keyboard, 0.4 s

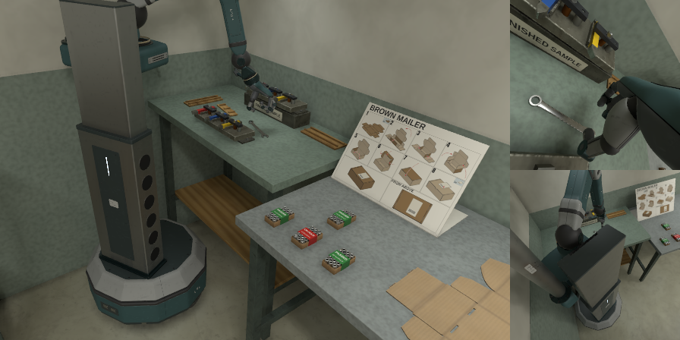R 47 607 1537, -10 98 -16, 96 14 23, 29, tips 16 16 107, 16 78 107, 6 43 74. Base. Camera 1536, 2 50 87, 100 -4 0

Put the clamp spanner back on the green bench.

> r27 i1 e3 x1
